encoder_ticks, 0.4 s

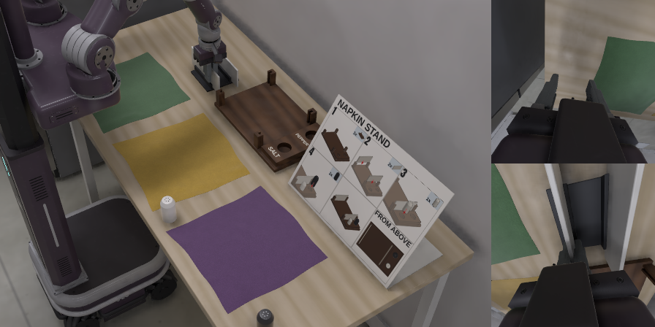R joints -20 53 32 66 0 30 -68, 484 -34 41, -1 0 -100, 100 -3 -1, 10. L joints 30 17 36 117 -1 10 -29, 300 328 144, 0 0 -100, 0 -100 0, 56. Torso joints 785. Base. Camera -323 -1549 1404, 37 59 -72, 85 -53 0
1820,2651,2407,2797,2051,2391,1269,10,2388,2240,2457,3377,2034,2166,1722,56,785,0,0,2048

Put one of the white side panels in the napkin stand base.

1820,2574,2406,2845,2051,2422,1269,0,2388,2240,2457,3378,2035,2165,1722,56,785,0,0,2048
